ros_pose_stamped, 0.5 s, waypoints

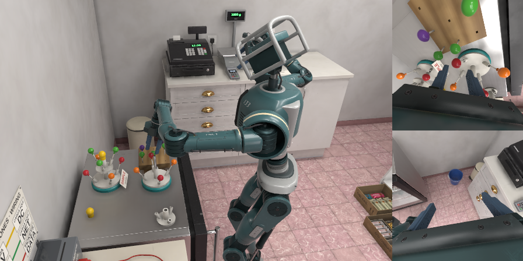R 202 -577 348, 66 -9 -75, 18 -95 27, 110. L 524 88 127, 19 27 -94, -94 33 -10, 43. Base. Camera 110 1180 943, 16 -84 -53, -98 -20 1
right_pose: {position: {x: 0.2025, y: -0.5771, z: 0.3479}, orientation: {x: 0.925, y: 0.133, z: 0.341, w: 0.099}}
right_gripper: {position: 0.1100}
left_pose: {position: {x: 0.5245, y: 0.0875, z: 0.1273}, orientation: {x: -0.576, y: 0.800, z: 0.056, w: 0.160}}
left_gripper: {position: 0.0425}
base: {forward: 0.0000, left: 0.0000, turn_left: 0.000}

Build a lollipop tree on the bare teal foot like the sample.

right_pose: {position: {x: 0.2024, y: -0.5765, z: 0.3482}, orientation: {x: 0.925, y: 0.133, z: 0.341, w: 0.100}}
left_pose: {position: {x: 0.5055, y: 0.1201, z: 0.1765}, orientation: {x: -0.720, y: 0.680, z: 0.012, w: 0.139}}
left_gripper: {position: 0.0395}
base: {forward: -0.0002, left: 0.0001, turn_left: 0.000}
